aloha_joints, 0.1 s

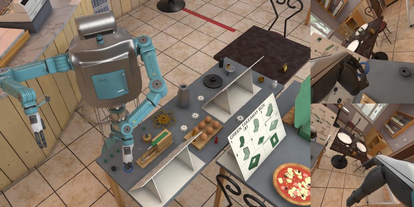R joints 124 82 -107 118 77 -69 38, 451 -378 332, 0 0 -100, 100 1 0, 96, tips 15 -12 123, 21 106 124, 4 106 125. L joints 79 7 -101 67 46 -56 72, 579 -1 85, -2 0 -100, -99 13 2, 0, tips 18 -35 106, 19 -54 108, 7 -44 67. Torso joints 399. Base. Camera 1462 31 1486, -67 11 -73, 24 97 -7
[1.387, 0.119, -1.771, 1.171, 0.801, -0.981, 1.252, 0.00, 0.018, -0.035, 0.106, 0.019, -0.054, 0.108, 0.007, -0.044, 0.067, 2.160, 1.425, -1.869, 2.062, 1.353, -1.207, 0.671, 1.00, 0.015, -0.012, 0.123, 0.021, 0.106, 0.124, 0.004, 0.106, 0.125, 0.399, 0.000, 0.000, 0.000]

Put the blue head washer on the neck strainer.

[1.468, 0.188, -1.726, 1.284, 0.904, -1.021, 1.125, 0.01, 0.018, -0.039, 0.105, 0.019, -0.050, 0.106, 0.007, -0.045, 0.066, 2.158, 1.425, -1.871, 2.063, 1.350, -1.205, 0.673, 1.00, 0.015, -0.012, 0.123, 0.021, 0.106, 0.124, 0.004, 0.106, 0.125, 0.400, 0.000, 0.000, 0.000]
